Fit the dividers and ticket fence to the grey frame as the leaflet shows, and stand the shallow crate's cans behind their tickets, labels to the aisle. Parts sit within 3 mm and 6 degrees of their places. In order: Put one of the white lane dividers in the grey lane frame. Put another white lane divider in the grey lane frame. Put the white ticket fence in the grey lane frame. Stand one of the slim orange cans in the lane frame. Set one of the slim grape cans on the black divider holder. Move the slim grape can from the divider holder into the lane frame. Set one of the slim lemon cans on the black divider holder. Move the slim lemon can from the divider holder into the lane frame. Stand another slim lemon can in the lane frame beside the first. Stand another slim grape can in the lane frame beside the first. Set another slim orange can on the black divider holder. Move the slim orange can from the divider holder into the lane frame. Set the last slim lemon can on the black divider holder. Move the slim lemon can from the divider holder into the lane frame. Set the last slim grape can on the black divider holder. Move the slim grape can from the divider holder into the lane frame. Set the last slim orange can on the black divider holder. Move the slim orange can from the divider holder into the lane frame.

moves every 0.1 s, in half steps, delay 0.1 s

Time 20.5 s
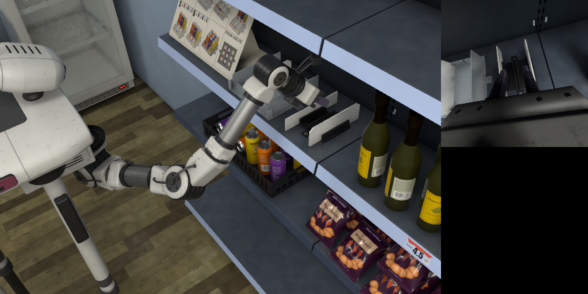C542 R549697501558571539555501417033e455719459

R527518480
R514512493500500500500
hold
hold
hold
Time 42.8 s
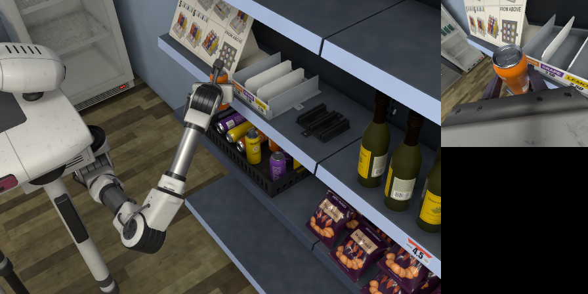C542 R480700541510544589599504487053e431729430

R551430547507476497500
R556450550507480497500
R566472552502482497500
R574490555498484496500
R578506553492486495500
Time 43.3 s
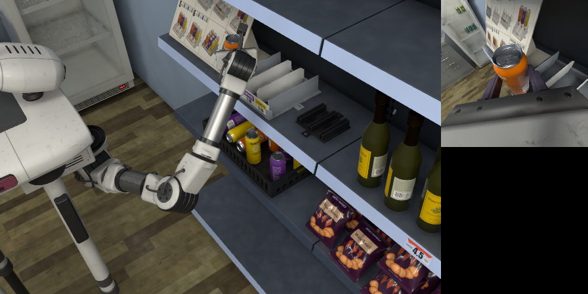C542 R493683553490540591599503510053e451720453

R574514548490490493500
R557518537489494495500
R540516526491496496500
R523508512
R509502504
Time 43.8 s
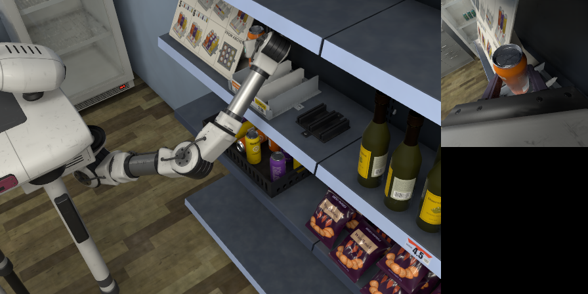C542 R510686564483548586598500519053e460713475

hold
hold
hold
R512504508500502500500
R524508518500504500500
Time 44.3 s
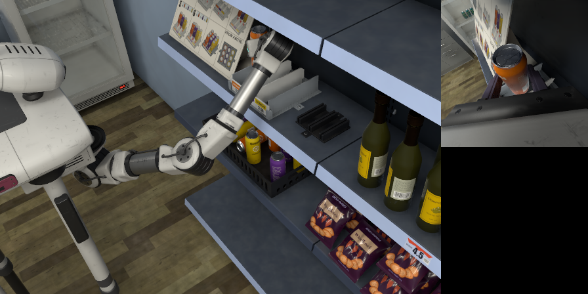C542 R511687565483548586598500519053e460713476

R532514523
R532520523501502498500
R532524521
R530528520
R529530518
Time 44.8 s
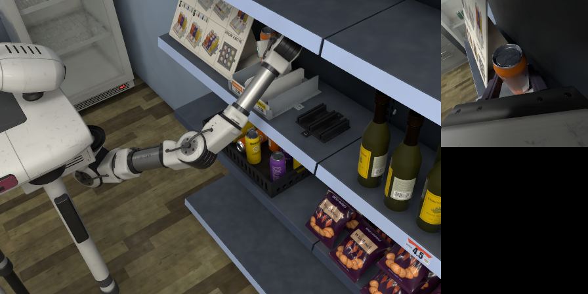C542 R519692571485548586598499517053e463714483

R525532516
R517530511
R508528505
R503522502
R500514500
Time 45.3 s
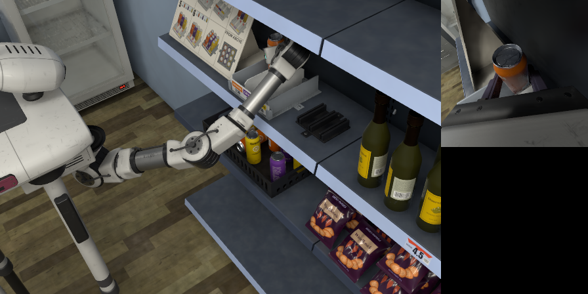C542 R524700574485548586598499517053e465717487

hold
R501502498
hold
hold
R500500500
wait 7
R500500500500500500518
hold
hold
hold
hold
hold
hold
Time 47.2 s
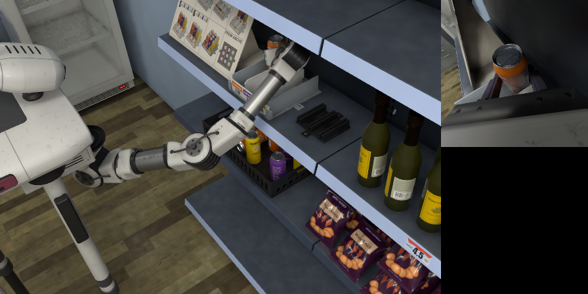C542 R524701574485548586598499517053e465719486

hold
hold
hold
R500498496
R503490481
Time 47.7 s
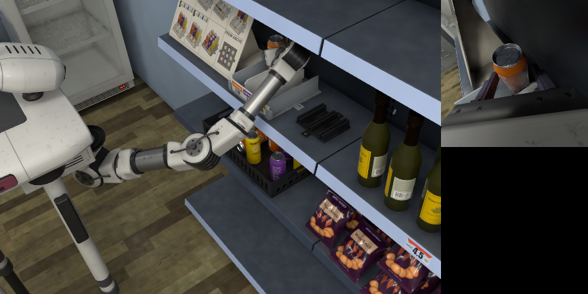C542 R524701574485548586598499517071e465719486

R507480464
R507474452
R503474452500502500500
R490480453500506500500
R473488454500510500500
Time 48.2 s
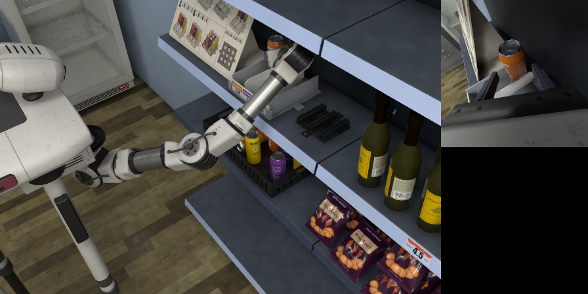C542 R525696564486548587599499516071e463716483

R451494451500518500500
R433500449500524500500
R417508448500528500500
R408516450500532500500
R404522450500536500500
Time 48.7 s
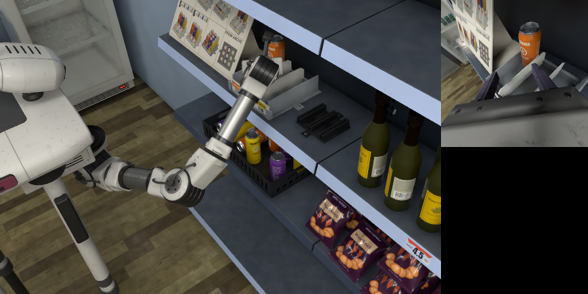C542 R509696551505548587600499495071e454721456

R409528448499538502500
R423538450499538502500e389490407
R439550454498540503500e388484423
R457564456497542505500
R471576457497544505500
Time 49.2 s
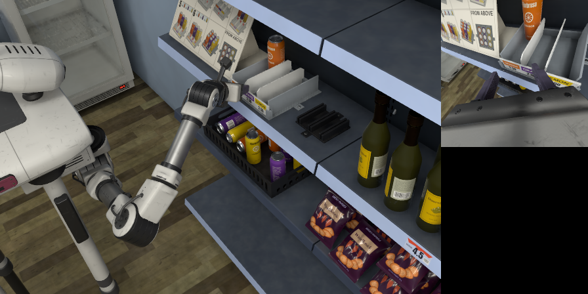C542 R489707538535550579591500460071e426721428

R485586461497546505500
R497592467497548505500
R510586478497544505500e444440502
R518576488498538506500e487464508
R522564495500534504500e520488510
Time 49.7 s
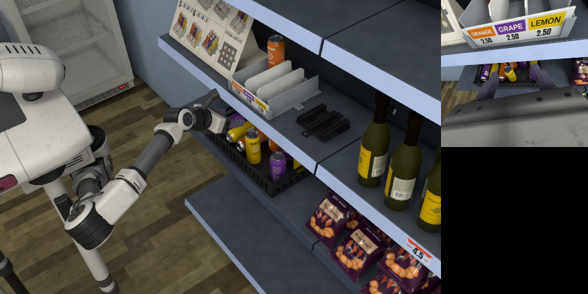C542 R488729530562554557567501426071e402710421

R527558499499532502500e543508511
R531558503499532502500e558508516
R534564506499534502500
R540572509500540500500
R543580511499546497500
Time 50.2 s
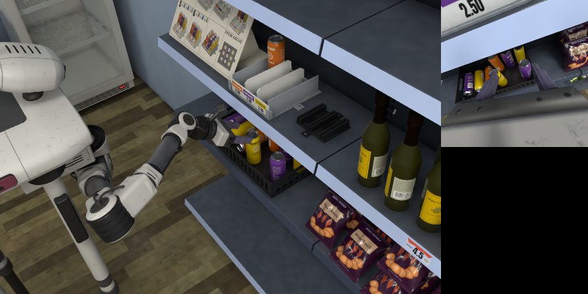C542 R496746530575555536542502409071e414710425

R542588516499552494500e625520576
R540594516498556492500e633530593
R539592518499556490500e627532609
R539586518498552492500e611532615
R540570516498542496500e583530604
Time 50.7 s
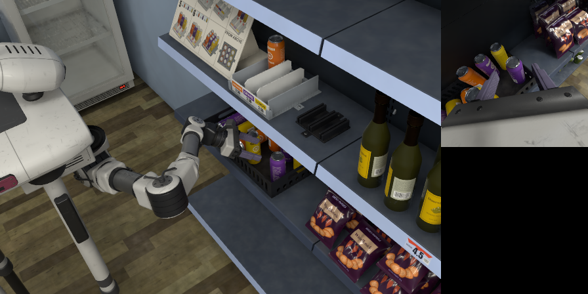C542 R506767533586550501500501400071e445717446

R539554513497532498500
R533538507497522501500
R526526505499512502500
R513514501
R504504500
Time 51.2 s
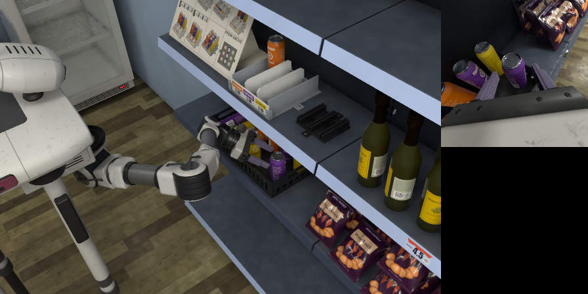C542 R515781536584548477474500403071e459724465

hold
hold
R500502500499500502492
R496510502502500508500
R491518503504500517500
R492522502505500518500
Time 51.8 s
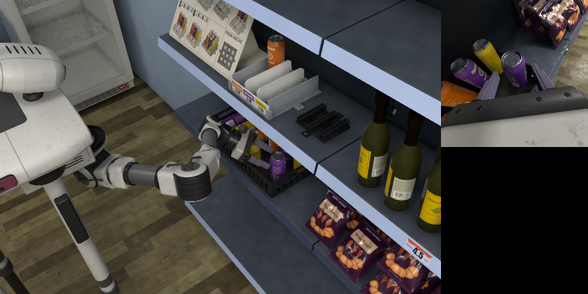C542 R515782537582552478474499403063e459725465

R497520501505500515500
R502514501503500509500
hold
hold
hold
R512510496
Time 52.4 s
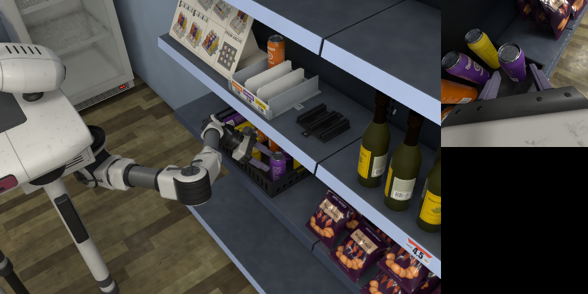C542 R514786537577560479474500403063e459727463

R526522493
R534528491
R533526493
R530522494
R526520493500500500460
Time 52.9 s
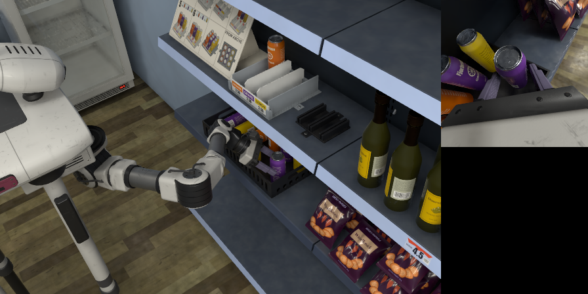C542 R521791535577560479474500403063e459730463

R515512495500500500460
R504504498500500500460
hold
hold
R503502499500500500460
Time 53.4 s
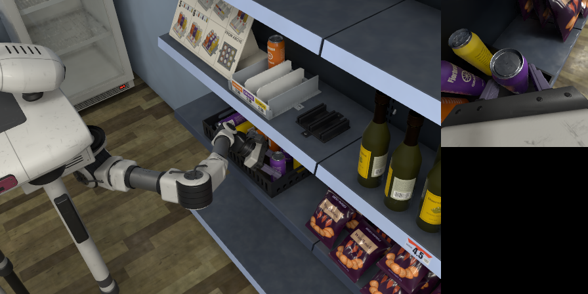C542 R524793534577560479474499403052e459732463

R500500500500500500490
R500488500501498498490
R496474500504498498490
R488456500506496494500
R479444499509492489500
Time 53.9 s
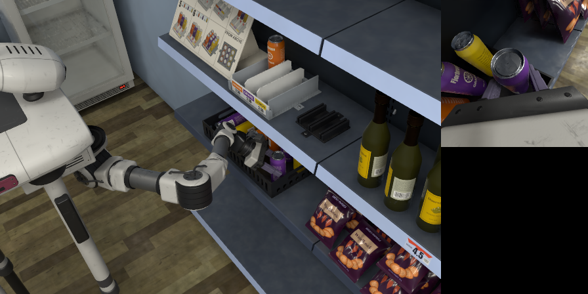C542 R524791534578560480475501403052e459731462

R474430493512484482500e463468447
R469422482515480477500e445464426
R463418469513476480500e427462414
R459418457508474488500e408458410
R453418443499470497500e381444404
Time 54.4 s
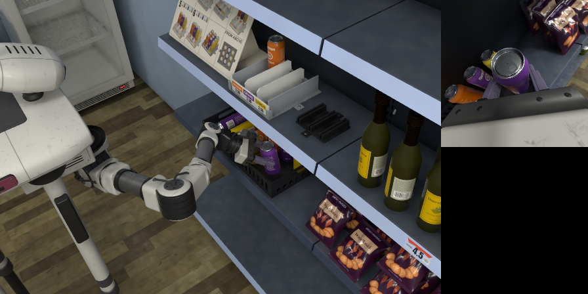C542 R516773531587549498490514401052e447723447

R448422437493468503500e362440408
R449426439492468505500e360468419
R455430447492470505500e371480438
R470430462492472502500e397494457
R480428475493474500500e424492477
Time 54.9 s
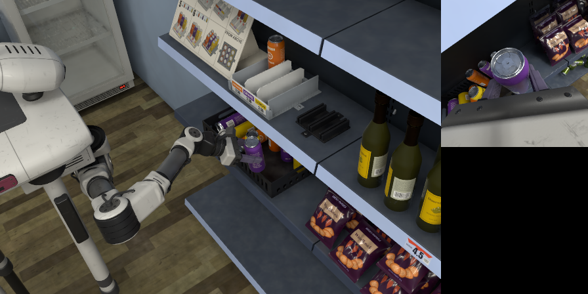C542 R503754516584551520518510402052e414712425

R494434484494476501500e448496485
R500440488495476504500e469498492
R502452489497478505500e480502494
R504460491497480505500
R504466491496482507500
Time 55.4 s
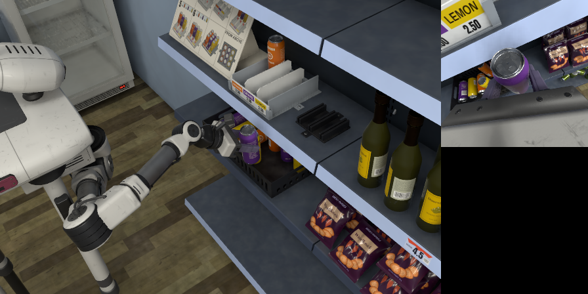C542 R501739512577554534537506407052e400711421

R505464489496480509500
R506454487496476509500
R508442484496470509500
R511428479495462508500
R515416477496456507500
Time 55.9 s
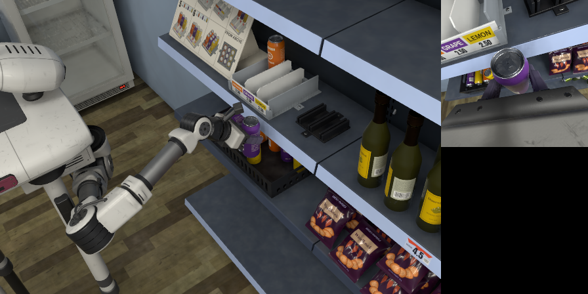C542 R502728509564561547555507417052e403713420

R519412479498454503500
R524414482497456501500
R529428488498460499500
R535442497500466496500
R546458503502470494500
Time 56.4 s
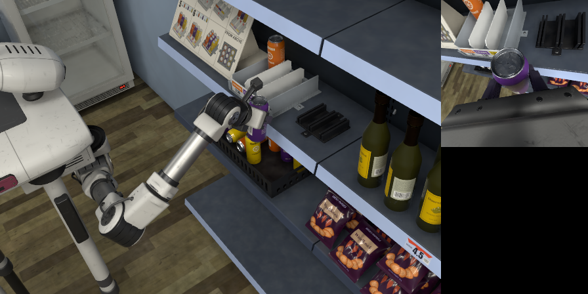C542 R507704503536565567585507447052e421716427

R556470510501472491500
R565486518504474491500
R564500522504478491500
R554510520503484492500
R538514515503490495500
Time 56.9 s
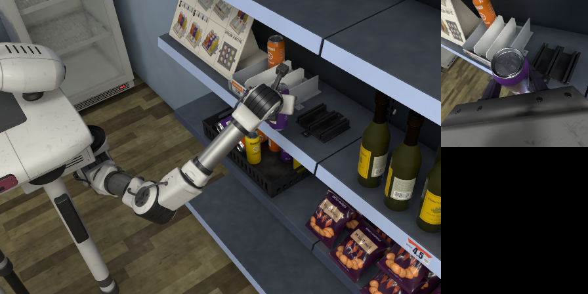C542 R522698506522561576596502471052e440715441

R522510507
hold
R500498500498500499500
hold
hold
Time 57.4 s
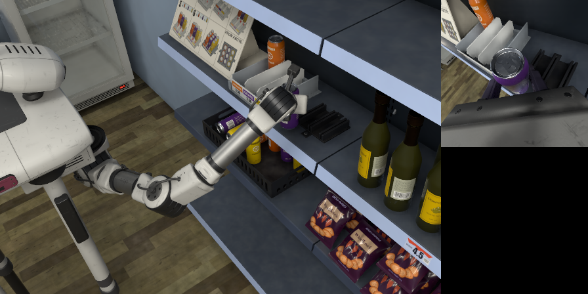C542 R527700508520560577597500476052e444716446

hold
R498508499
R497516501501500498500
R497518501
R500514500
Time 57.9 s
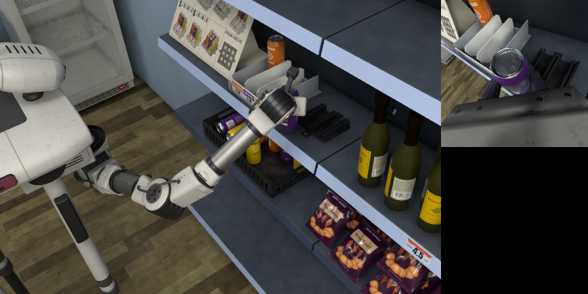C542 R527703509520560577597499476052e444718445

hold
hold
hold
R500502500500500500531
hold
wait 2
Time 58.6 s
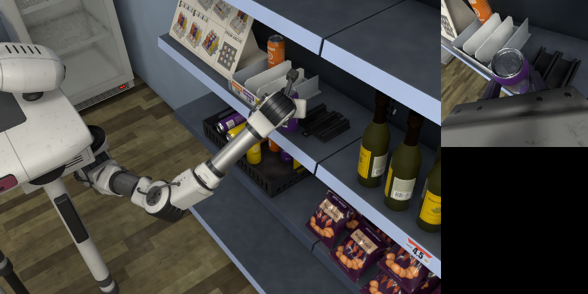C542 R527704509520560578597499476052e443719444

hold
hold
R496500488500502500500
R491498470503508499500
R484496451504516498500
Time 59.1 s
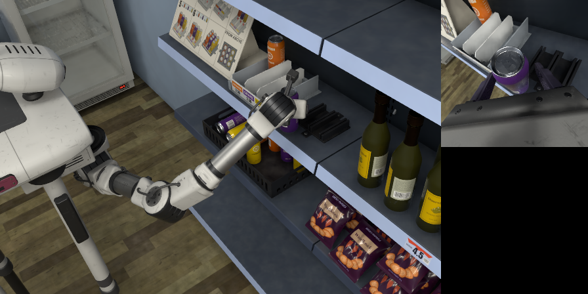C542 R527704508520560577597499475083e443719443

R479494441507522497500
R478492443508528495500
R477492454510532495500
R477490473512536493500
R478490493513540494500
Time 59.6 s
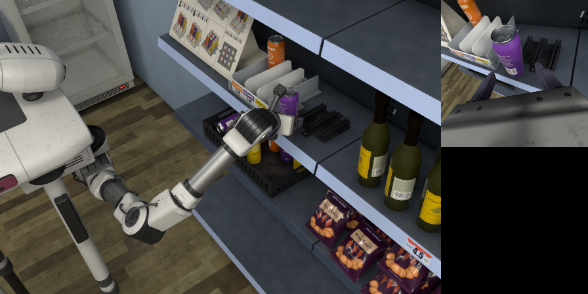C542 R522703495536555575590498457083e429724430

R479488510516542494500
R480488523516542494500
R483490527514540493500e432460480
R486492529513536494500
R490494527512532496500
